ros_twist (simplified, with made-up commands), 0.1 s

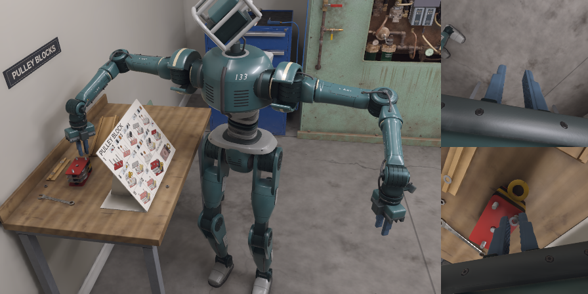R 336 -578 105, 8 -3 -100, -92 39 -9, 15. L 309 622 101, 0 0 -100, 80 60 0, 26. Base. Camera 1339 565 1042, -75 -37 -56, -42 91 -4

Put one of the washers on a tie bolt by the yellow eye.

right_twist: {linear: {x: 0.005, y: 0.011, z: -0.016}, angular: {x: 0.00, y: 0.00, z: 0.00}}
right_gripper: {position: 0.012}
left_twist: {linear: {x: 0.000, y: 0.000, z: 0.000}, angular: {x: 0.00, y: 0.00, z: 0.00}}
left_gripper: {position: 0.026}
cmd_vel: {linear: {x: 0.000, y: 0.000}, angular: {z: 0.00}}
